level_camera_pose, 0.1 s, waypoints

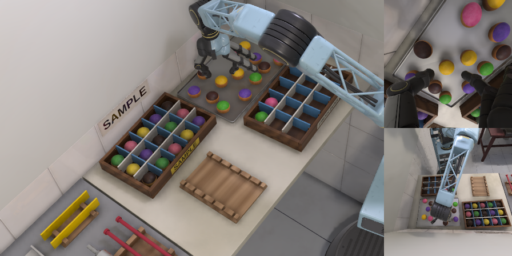R -81 1438 1437, 8 100 0, 100 -8 1, 64, tips 0 -45 176, 30 125 157, 0 42 178, -30 125 157. Base. Camera 1508, -10 77 63, 99 13 0
R480859609508600500600492501064t500500500i500500500m500500500r500500500 B500500500

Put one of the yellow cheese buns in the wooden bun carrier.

R480862609509600500600491501056t500505500m500495500
